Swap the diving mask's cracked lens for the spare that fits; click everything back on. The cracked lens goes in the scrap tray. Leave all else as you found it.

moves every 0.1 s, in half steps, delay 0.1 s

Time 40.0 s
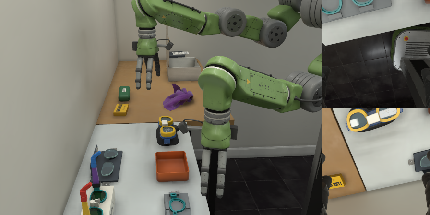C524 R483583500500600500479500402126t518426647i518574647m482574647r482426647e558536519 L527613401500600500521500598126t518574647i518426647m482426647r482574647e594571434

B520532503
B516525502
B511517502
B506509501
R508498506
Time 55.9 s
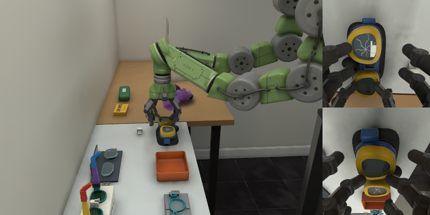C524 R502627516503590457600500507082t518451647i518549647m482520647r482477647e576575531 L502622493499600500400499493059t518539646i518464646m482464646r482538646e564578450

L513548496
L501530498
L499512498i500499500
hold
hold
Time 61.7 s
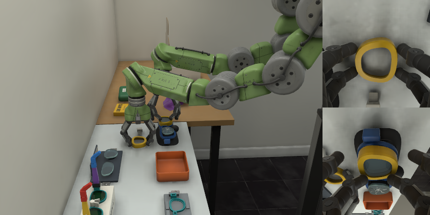C524 R502627516502590457600501506082t518451647i518549647m482522647r482479647e577575531 L477638489500600500400500493055t519536645i518465646m482465646r482537646e546576454

Rm500498500r500498499 Lm500498500
Rr500498499 Lt500500501
Rm500500501r500499499
Rr500501500
Li500501500
hold
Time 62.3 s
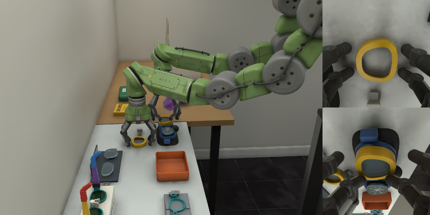C524 R502627516503590457600500507082t518451647i518549647m482520646r482477646e576575531 L477638489500600500400500493062t518539647i518460647m482461646r482539647e546576454

L500488500
L502466499
L504442499
L508424498
L525426499
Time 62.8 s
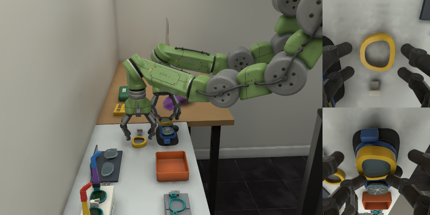C524 R502627516503590457600500507082t518451647i518549647m482521646r482478646e576575531 L478627489499600500400499493062t518539647i518461647m482461646r482539647e546573454

L549444499
L576468498499498498500
L595488497e567524479
L593510497499498498500
L576532498
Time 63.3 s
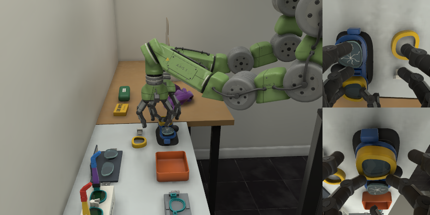C524 R502627516503590457600500507082t518451647i518549647m482520646r482478646e576575531 L497619488499600500400499492062t518539647i518461647m482461646r482539647e561577449

Rm500501501r500502501 L551546498
Rm500502502r500503502 L524548497
Rm500503502r500504502 L508536500
Rm500503502r500504502 L502516499
hold
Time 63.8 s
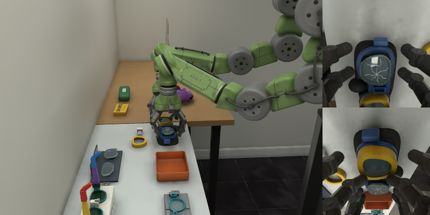C524 R501627516502590457600501506082t518451647i518549647m482522647r482480647e576575531 L504629488500600500400500492062t518539647i518461647m482461646r482539647e567582447

Rm500501502r500501501
hold
hold
Lt500491500i500509500m500508501r500492500
Lm500507501r500491500
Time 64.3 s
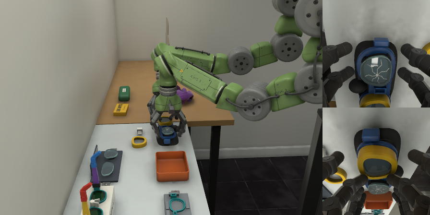C524 R501627516502590457600501506082t518451647i518549647m482522647r482480648e576575531 L504628488500600500400500492058t518537647i518463647m482462646r482538647e567582447

Li500508500m500507501r500491500
Lt500497500m500508500r500492500
Lm500508500r500492500
Lm500508500r500493500
Lm500509499r500491499
Lm500509498
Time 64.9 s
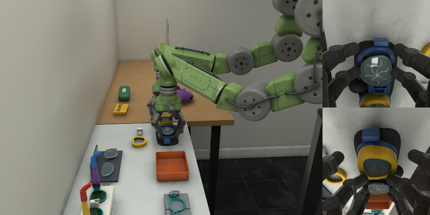C524 R501627516502590457600501506082t518451647i518549647m482522647r482480648e576575531 L504628488500600500400500492043t518529647i518470647m482471648r482528648e567582447

hold
Lm500509498
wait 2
L500496500
L499488498
L501476489
L503470474500494500500
L506476453499472498500
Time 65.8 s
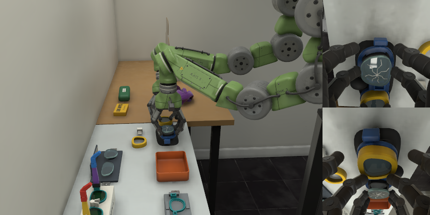C524 R501627516502590457600501506082t518451647i518549647m482522647r482480648e576575531 L504624486500600500400500490043t518529647i518470647m482472648r482528648e568580446

L505486434497446497500
L506496430496430495500
L504500432496422495500
L505500436496418495500
L504500441495418497500
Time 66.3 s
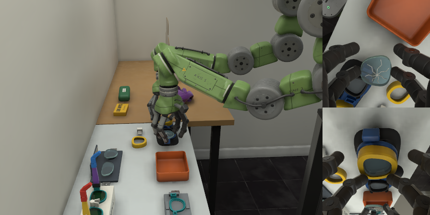C524 R501627516502590457600501506082t518451647i518549647m482522647r482480648e576575531 L506622468504600499426502433043t518529647i518470647m482472648r482528648e572577438

L504500441495418495500
L506500438496418495500e510490483
L505500436497422497500
L505504434495428497500
L504512445497448497500
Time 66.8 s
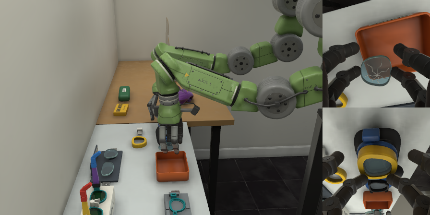C524 R501627516502590457600501506082t518451647i518549647m482522647r482480648e576575531 L507623451508600500490501401043t518529647i518470647m482472648r482528648e576574433

L504516462498470499500
L503510481498486499500
hold
L500500500
hold
L501504502
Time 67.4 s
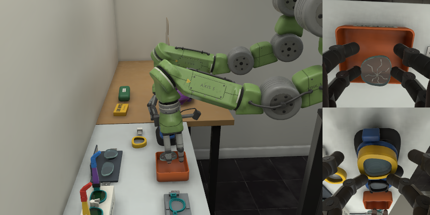C524 R501627516502590457600501506082t518451647i518549647m482522647r482480648e576575531 L508625446509600500504500400043t518529647i518470647m482472648r482528648e577574432

L501526502
L501548502
L501550502501502502500
L501540502
L501522502
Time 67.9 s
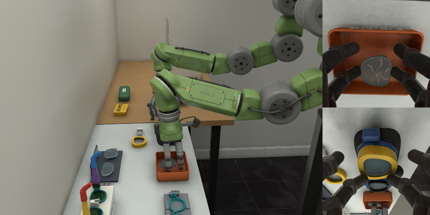C524 R501627516502590457600501506082t518451647i518549647m482522647r482480648e576575531 L508634446509600500503500400043t518529647i518470647m482472648r482528648e577579432

L502506499500500500500
hold
hold
Lm500494500r500506500
Lm500492500r500508500
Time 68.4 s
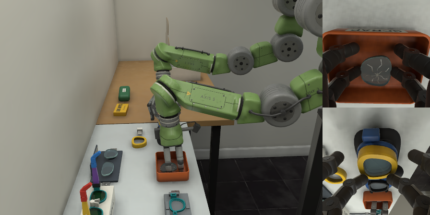C524 R501627516502590457600501506082t518451647i518549647m482522647r482480648e576575531 L508636446509600500503500400043t518529647i518470647m482471648r482529648e578579432

Lm500492500r500508500
hold
Lm500500499r500500499
Lm500502499r500499499
Lm500502499r500498499
hold
Lm500499500r500500499
Lm500499500r500501500
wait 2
L498478501
L494454502
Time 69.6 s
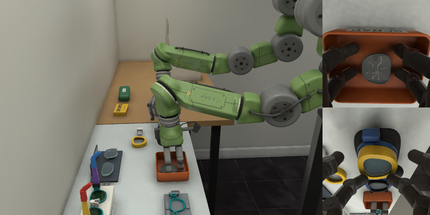C524 R501627516502590457600501506082t518451647i518549647m482522647r482480648e576575531 L508635446509600500503500400043t518529647i518470647m482466647r482534647e577578432

L479444508
L462448513500504500500
L437464521501508502500
L416484527501510504500
L405496532502514506500
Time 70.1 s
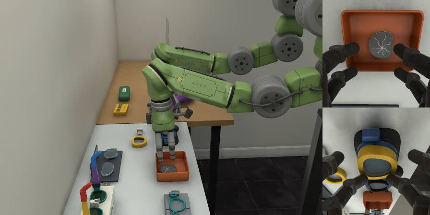C524 R502627516502590457600501506082t518451647i518549647m482522647r482480648e576575531 L497624450508600500500500400043t518529647i518470647m482466647r482534647e564572435

L399498534500518508500
Rm500499499r500498499 L399498534500518508500
Rm500498498r500497497 L399500534500516508500
Rm500498498r500495497 L407502530500514508500
Rm500497499r500496498 L418502527502512508500
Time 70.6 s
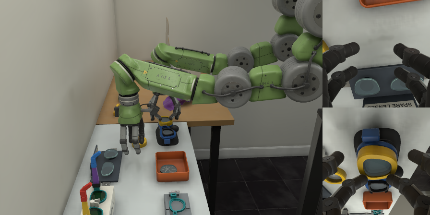C524 R502627516502590457600501507082t518451647i518549647m482522645r482478645e577575531 L470623459503600499485500401043t518529647i518470647m482466647r482534647e541566442

Rm500498501r500497500 L441510520502508506500
Rm500498504r500499503e501502498 L462516513e469498509
L481514505499502504500
hold
hold
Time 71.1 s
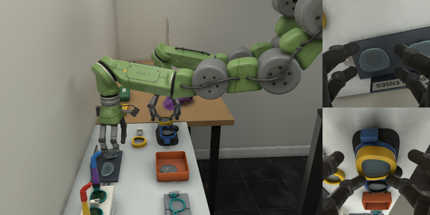C524 R502627516503590457600500507082t518451647i518549647m482520646r482477646e576574531 L459626463500600500480500402043t518529647i518470647m482466647r482534647e533564444

hold
L500502500
hold
L500502500
L500502500
hold
